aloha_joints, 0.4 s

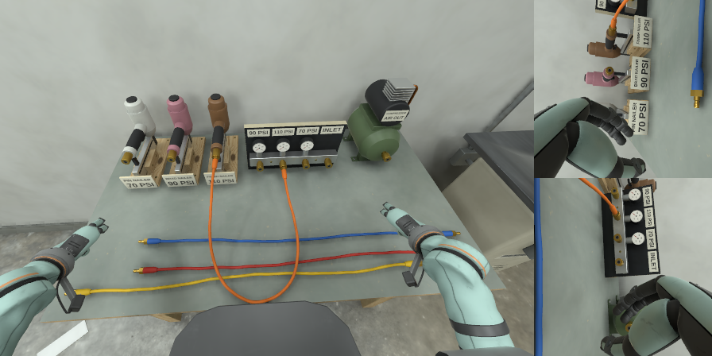R joints -23 22 7 134 32 -57 -17, 349 -356 119, 45 -42 -79, 84 50 22, 26, tips 12 20 104, 20 58 105, 5 59 105. L joints -29 40 9 132 31 -47 -4, 337 410 125, 44 44 -78, -86 47 -22, 26, tips 12 -20 105, 20 -59 106, 6 -58 105. Torso joints 338. Base. Head -3 49. Camera 88 -4 643, 62 -4 -78, -5 -100 0
[-0.501, 0.693, 0.151, 2.295, 0.537, -0.813, -0.064, 0.33, 0.012, -0.020, 0.105, 0.020, -0.059, 0.106, 0.006, -0.058, 0.105, -0.401, 0.388, 0.117, 2.339, 0.565, -0.996, -0.293, 0.32, 0.012, 0.020, 0.104, 0.020, 0.058, 0.105, 0.005, 0.059, 0.105, 0.338, 0.000, 0.000, 0.000, -0.053, 0.855]

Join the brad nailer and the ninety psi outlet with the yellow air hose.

[-0.623, 0.466, 0.228, 2.307, 0.413, -0.904, 0.047, 0.33, 0.012, -0.021, 0.104, 0.020, -0.059, 0.106, 0.006, -0.058, 0.105, -0.517, 0.205, 0.191, 2.354, 0.408, -1.028, -0.177, 0.32, 0.012, 0.019, 0.104, 0.020, 0.058, 0.105, 0.005, 0.058, 0.105, 0.337, 0.000, 0.000, 0.000, -0.051, 0.854]
